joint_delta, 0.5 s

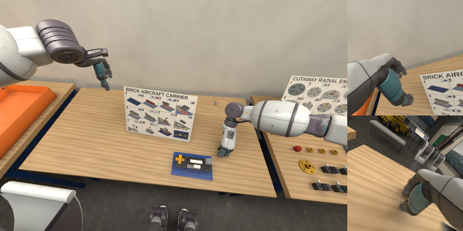R joints 82 52 -102 102 -75 82 55, 442 -247 24, -5 5 -100, -98 19 5, 26, tips 21 36 153, 30 83 155, 6 83 154. L joints 121 79 -108 129 54 -75 76, 588 386 350, 0 0 -100, -93 -36 0, 69, tips 21 -13 153, 30 -103 155, 6 -102 154. Torso joints 529. Base. Camera 149 9 735, 58 7 -81, 12 -99 0

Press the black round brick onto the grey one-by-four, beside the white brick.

R500499500503500499504498t500500500i500498500m500497500 L500500500500500500500499t500500500m500500500 B500500500
